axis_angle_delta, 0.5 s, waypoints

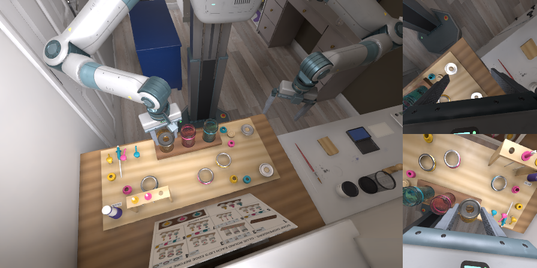R 479 -309 1012, 0 0 -100, 26 -97 0, 66. L 449 198 1020, 0 0 -100, 42 91 0, 128. Base. Camera 838 -274 1656, -47 15 -87, 20 98 5

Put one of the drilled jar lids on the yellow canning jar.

right position: -2.3 -0.6 -0.8; gripper: 6.4
left position: 0.0 0.0 0.0
base: 0.0 0.0 0.0
